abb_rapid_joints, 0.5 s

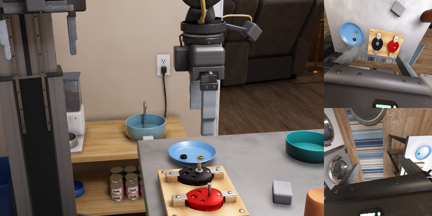R joints 127 -15 -132 97 -34 31 -157, 454 41 223, 1 0 -100, 0 100 0, 110. L joints 96 10 -128 38 -70 32 17, 677 282 141, 1 0 -100, 97 -24 1, 110. Torso joints 812. Camera 1231 35 372, -89 29 -34, 31 95 -1
T_ROB_R: MoveAbsJ [127.4,-14.5,-132.3,96.8,-34.1,30.9,-157.3], vmax, fine, tool0;
T_ROB_R: g_MoveTo 110.0;
T_ROB_L: MoveAbsJ [95.5,10.2,-127.8,37.7,-70.0,32.2,17.4], vmax, fine, tool0;
T_ROB_L: g_MoveTo 110.0;
Set_torso [812.1];

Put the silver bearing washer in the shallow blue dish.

T_ROB_L: MoveAbsJ [91.0,9.0,-128.6,34.4,-66.9,31.4,17.5], vmax, fine, tool0;
T_ROB_L: g_MoveTo 56.1;
